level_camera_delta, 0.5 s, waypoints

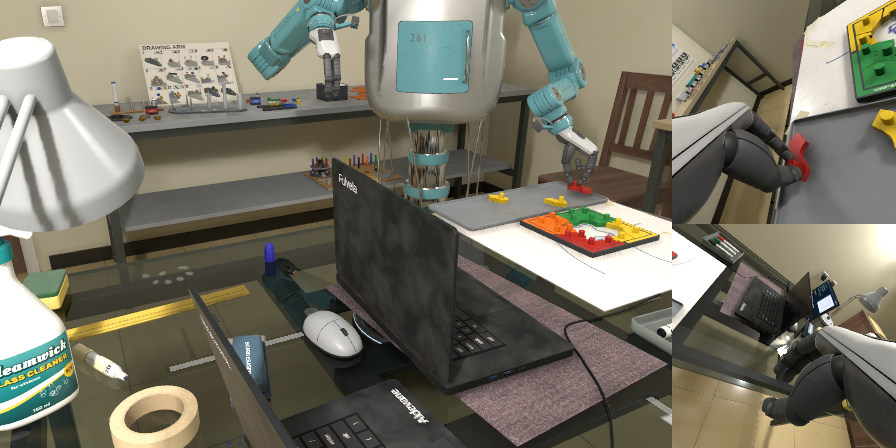R -13 179 1293, 0 100 0, 9 0 -100, 31, tips 15 24 124, 24 70 125, 6 70 125. L 626 426 1371, 0 100 0, -89 0 45, 2, tips 15 -33 125, 16 -57 126, 6 -44 71. Base. Camera 469, 0 37 93, 100 1 0

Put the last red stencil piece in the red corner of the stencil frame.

R500500500500500500501t500500500i500500500m500500500 L486464432501538500498t500496500i500504499m500500500 B500500500
